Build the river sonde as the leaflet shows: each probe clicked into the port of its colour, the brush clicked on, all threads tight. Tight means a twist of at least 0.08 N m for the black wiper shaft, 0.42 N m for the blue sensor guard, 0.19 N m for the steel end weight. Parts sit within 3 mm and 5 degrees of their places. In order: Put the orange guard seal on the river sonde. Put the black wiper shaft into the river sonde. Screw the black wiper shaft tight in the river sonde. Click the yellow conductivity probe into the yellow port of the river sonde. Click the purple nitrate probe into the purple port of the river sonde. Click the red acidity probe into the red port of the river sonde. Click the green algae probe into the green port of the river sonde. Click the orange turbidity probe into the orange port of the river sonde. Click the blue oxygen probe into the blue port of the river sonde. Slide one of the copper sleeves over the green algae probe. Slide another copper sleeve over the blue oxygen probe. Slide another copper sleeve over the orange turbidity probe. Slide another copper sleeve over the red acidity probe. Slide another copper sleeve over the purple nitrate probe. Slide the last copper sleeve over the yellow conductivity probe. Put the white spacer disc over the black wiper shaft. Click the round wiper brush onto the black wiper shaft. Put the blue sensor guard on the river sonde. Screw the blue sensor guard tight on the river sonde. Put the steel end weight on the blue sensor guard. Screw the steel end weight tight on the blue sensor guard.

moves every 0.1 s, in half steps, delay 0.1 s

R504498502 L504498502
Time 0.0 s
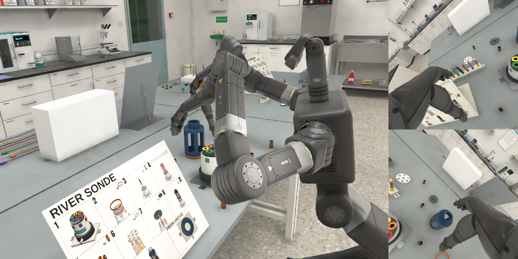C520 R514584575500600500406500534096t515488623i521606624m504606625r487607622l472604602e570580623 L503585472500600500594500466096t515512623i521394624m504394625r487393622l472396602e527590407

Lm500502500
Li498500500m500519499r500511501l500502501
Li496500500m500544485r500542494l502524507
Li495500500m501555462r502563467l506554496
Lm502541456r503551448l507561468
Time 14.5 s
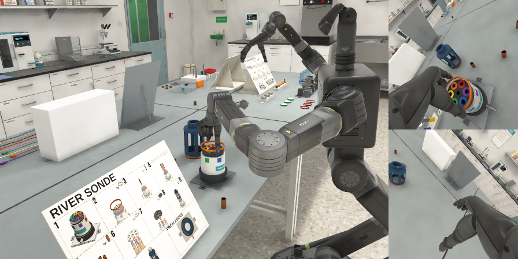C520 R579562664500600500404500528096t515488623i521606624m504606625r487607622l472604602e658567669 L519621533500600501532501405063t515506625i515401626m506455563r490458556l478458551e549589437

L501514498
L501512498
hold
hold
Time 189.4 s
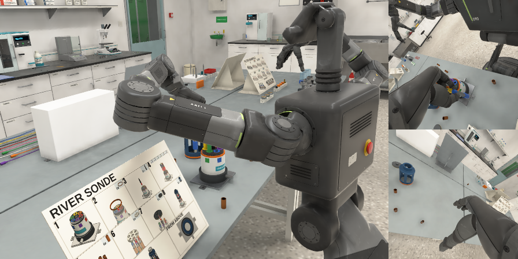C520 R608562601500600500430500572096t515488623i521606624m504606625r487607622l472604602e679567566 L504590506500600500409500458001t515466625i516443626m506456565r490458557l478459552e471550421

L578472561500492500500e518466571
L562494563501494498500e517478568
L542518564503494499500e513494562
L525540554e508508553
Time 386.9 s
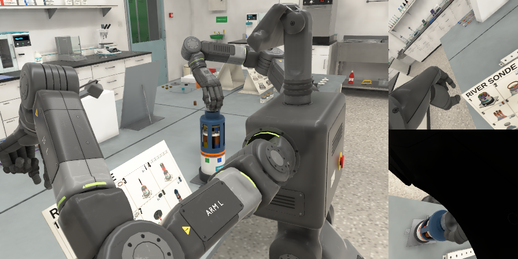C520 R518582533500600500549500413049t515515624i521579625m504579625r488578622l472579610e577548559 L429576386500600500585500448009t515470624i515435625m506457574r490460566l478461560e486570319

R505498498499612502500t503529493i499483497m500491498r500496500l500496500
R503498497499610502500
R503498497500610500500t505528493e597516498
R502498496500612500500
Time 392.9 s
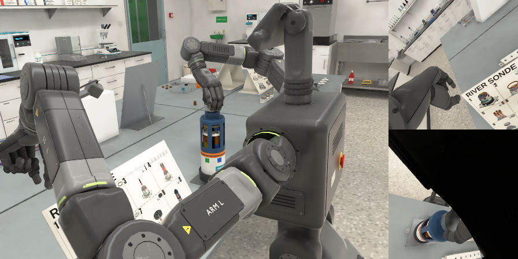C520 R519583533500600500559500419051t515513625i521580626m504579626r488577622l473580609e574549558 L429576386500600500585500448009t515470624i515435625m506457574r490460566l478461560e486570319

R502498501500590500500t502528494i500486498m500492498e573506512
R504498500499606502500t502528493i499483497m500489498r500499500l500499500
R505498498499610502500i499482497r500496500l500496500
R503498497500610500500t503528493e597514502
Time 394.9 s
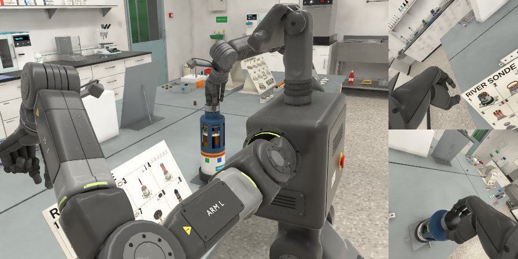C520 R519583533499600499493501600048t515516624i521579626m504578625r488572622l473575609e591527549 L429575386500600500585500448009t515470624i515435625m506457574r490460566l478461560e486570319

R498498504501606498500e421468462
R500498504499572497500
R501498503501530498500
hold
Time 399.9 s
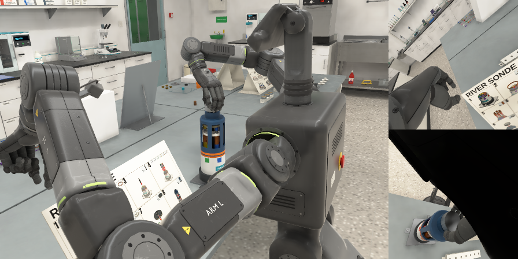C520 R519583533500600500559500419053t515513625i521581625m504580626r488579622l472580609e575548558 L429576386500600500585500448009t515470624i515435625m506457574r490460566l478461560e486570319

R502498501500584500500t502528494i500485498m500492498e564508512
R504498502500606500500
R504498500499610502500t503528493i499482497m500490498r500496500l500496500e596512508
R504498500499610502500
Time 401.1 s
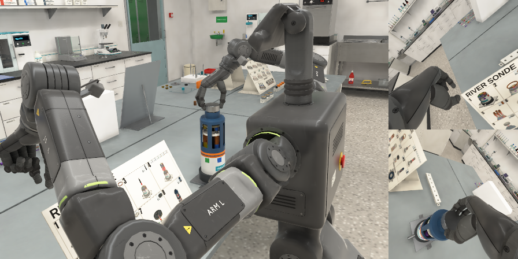C520 R519583533501600500400501493047t515517624i521580626m504579625r488573622l472574609e614555558 L429575386500600500585500448009t515470624i515435625m506457574r490460566l478461560e486570319

R497498501500606500500e469442491
R497498501502608501500t502524495
R497498501502608501500i500485498e425426488
R497498501500608500500
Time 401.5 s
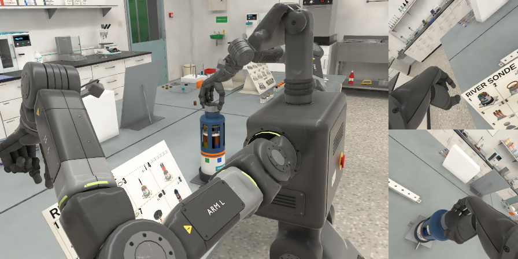C520 R519583533500600500423500563047t515517624i521580625m503578625r488573622l472574609e609545556 L429575386500600500585500448009t515470624i515435625m506457574r490460566l478461560e486570319

R498498504500610500500
R498498504501612498500e402414454
R498498504501612498500
R500498504501612498500e412444452
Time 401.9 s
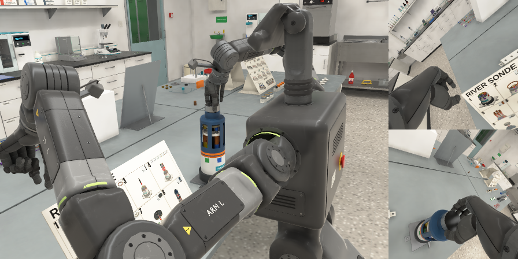C520 R518583533500600500500500600047t514516624i521579625m504578625r488573622l472574609e586526548 L429576386500600500585500448009t515470624i515435625m506457574r490460566l478461560e486570319

R500498504500608500500
R500498504500580500500
R500498504499538497500
hold
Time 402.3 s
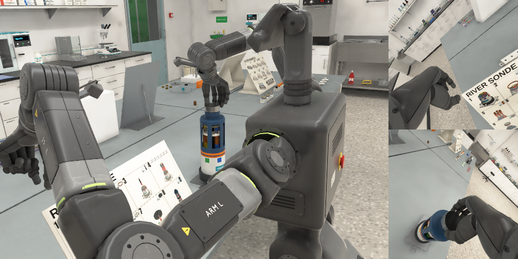C520 R518583533499600500551500586047t513516624i521579625m503578625r488573622l472574609e576522543 L429576386500600500585500448009t515470624i515435625m506457574r490460566l478461560e486570319

Rt506525495i499487498m501493499
R501500503500500500500
hold
hold
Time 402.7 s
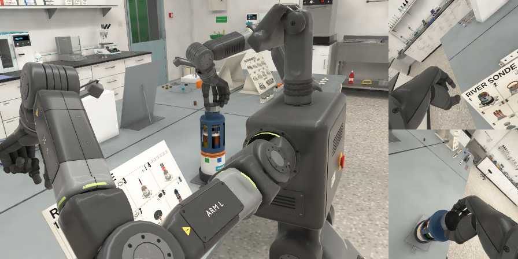C520 R518583533500600501552500585048t514516624i521579625m504578626r488573622l472574609e575522543 L429576386500600500585500448009t515470624i515435625m506457574r490460566l478461560e486570319

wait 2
R501498503t502513498i500493499m500496499
R501498503498492499500t500499500i500499500m500499500e508486491
R501498503498456499500i500501500m500501500r500501500l500501500e532486496
R501498503498416499500t500499500i500502500m500502500r500502500l500502500
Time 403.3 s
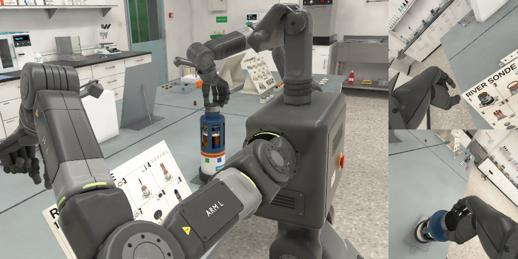C520 R518583533500600500548500588050t514514624i521579626m504578626r488573622l472574609e575521542 L429576386500600500585500448009t515470624i515435625m506457574r490460566l478461560e486570319

R502498501498396499500t500499500i500502500m500503500r500503500l500503500
R502500501500390500500t500498500i500503500m500503500r500504500l500504500
R504500502500390500500t500493500i500506500m500506500r500511500l500510500
R503500499500390500500t500494500i500504500r500510500l500510500
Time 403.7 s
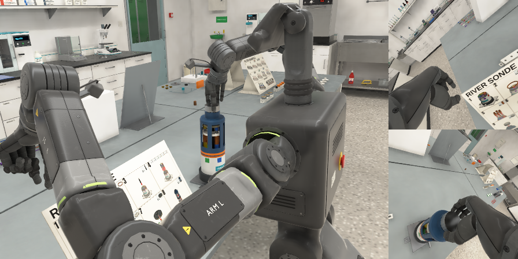C520 R518583533500600500476500597056t515511625i521582626m504582626r488577622l472578609e589526549 L429576386500600500585500448009t515470624i515435625m506457574r490460566l478461560e486570319

R503500499499392502500t500497500
R502500501499390502500l501502500e587592526
R501500503500392500500t500501500l501501500
R501498503500394500500t500501500
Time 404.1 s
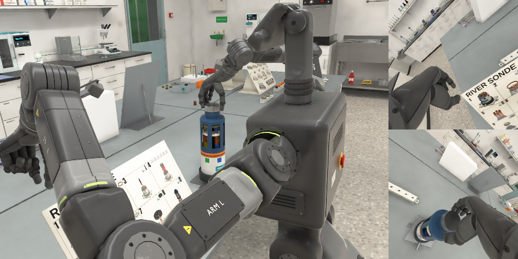C520 R519583533500600500415500552064t515507625i521585626m504586626r488586622l472588609e608544556 L429576386500600500585500448009t515470624i515435625m506457574r490460566l478461560e486570319

R502500501498396499500
R501500503497394501500
R499500502497394501500e496514505
R499498502498396499500
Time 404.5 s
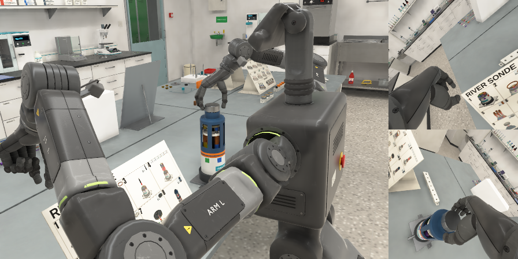C520 R519583533500600501402500480063t515508625i521585626m504586626r488586622l473588609e614556558 L429576386500600500585500448009t515470624i515435625m506457574r490460566l478461560e486570319

R499498502498394499500
R499500502498392499500
R499500502500390500500e423478508
R499500502500390500500
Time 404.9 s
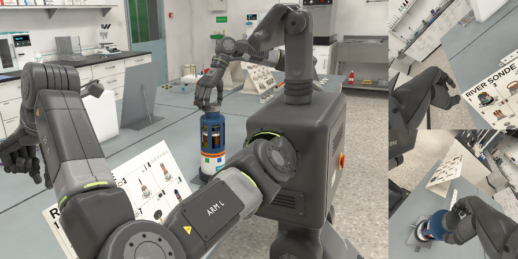C520 R519583533500600500443500418063t515508625i521585626m504586626r488586622l473588609e606554560 L429576386500600500585500448009t515470624i515435625m506457574r490460566l478461560e486570319

R499500502500388500500e407476500
R500500500500388500500
R500500500500390500500e407480489
R501500503501392498500e414478483
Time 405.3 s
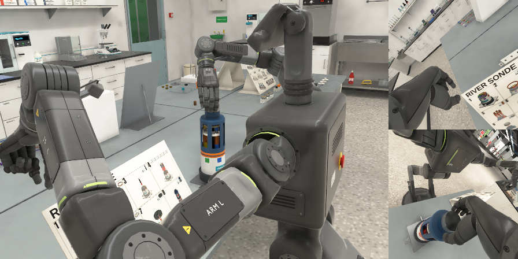C520 R519583533499600500518500402063t515508625i521585626m504586626r488586622l473588609e588550560 L429576386500600500585500448009t515470624i515435625m506457574r490460566l478461560e486570319

R501498503501422498500
R502498501501464498500
hold
hold
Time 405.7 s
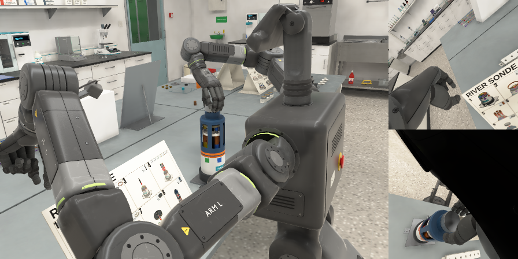C520 R519583533500600499559499420063t515508625i521585626m504586626r488586622l473588609e575547558 L429576386500600500585500448009t515470624i515435625m506457574r490460566l478461560e486570319

Ri500499500m500499500r500499500l500499500
Rt500506500i500494500m500493500r500494500l500493500
Rt500511500i500488500m500488500r500488500l500488500
R502500501502508501500t500511500i500488500m500488500r500488500l500489500
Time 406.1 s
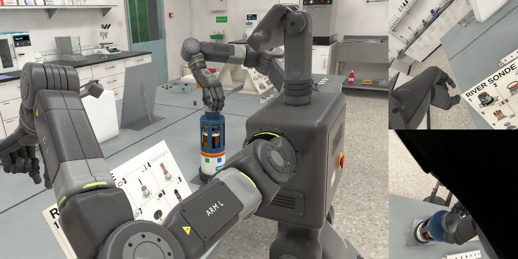C520 R519583533500600500559499419056t515511625i521582626m504582626r488582622l473583609e575547558 L429576386500600500585500448009t515470624i515435625m506457574r490460566l478461560e486570319

R502500501502542501500t500505500i500500499m500498500r500495500l500496500
R501500503500580500500t501509499i500496499m501498499r500498500l500498500e563506511
R501500503499602502500t502521496i499490498m501495498
R504498502499600502500t503529493i499484497m500491497
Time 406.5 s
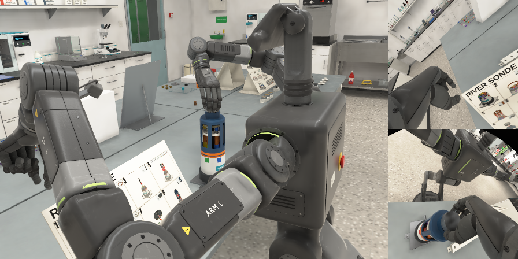C520 R519583533501600500525500403050t515515625i521579625m504579626r488574622l473576609e581548559 L429576386500600500585500448009t515470624i515435625m506457574r490460566l478461560e486570319

R502498501499578502500t503527494e570510504
R502498501498554499500t503528493i499481497m500488497r500497500l500498500
R501498498500540500500t503527494
R500498500499534502500
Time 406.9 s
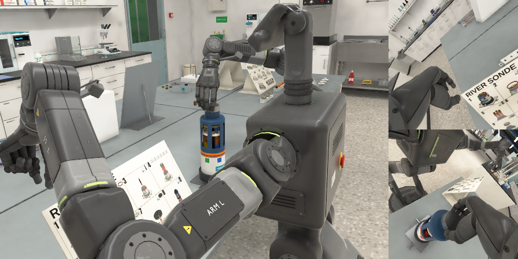C520 R519583533501600500475500403048t515516624i521579625m503579625r488572622l473574609e595550560 L429576386500600500585500448009t515470624i515435625m506457574r490460566l478461560e486570319

R500498500499534502500
R502498501500540500500
R502498501500564500500e551506493
R500498500500588500500
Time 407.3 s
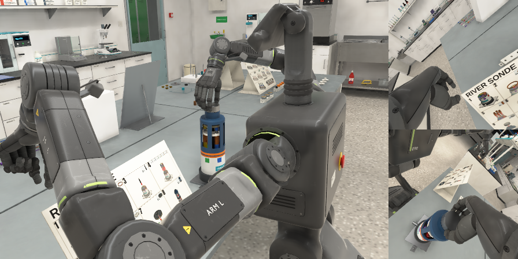C520 R519583533501600500449500414048t515516624i521579625m503578625r488570622l473573609e601552560 L429576386500600500585500448009t515470624i515435625m506457574r490460566l478461560e486570319

R502498501502602501500
R502498501500606500500
R499498502499604502500
R499498502499604502500e517484490
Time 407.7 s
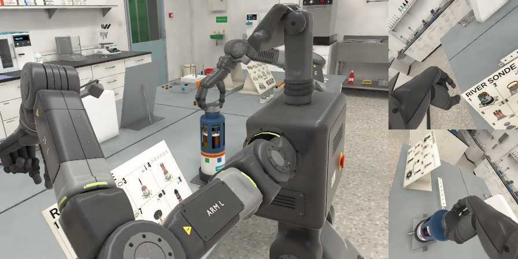C520 R519583533501600500405500469048t515516624i521579625m503578626r488570622l473573609e613555558 L429576386500600500585500448009t515470624i515435625m506457574r490460566l478461560e486570319

R499498502500604500500
R499498502500604500500e472456495
R499498502500606500500
R499498502500604500500
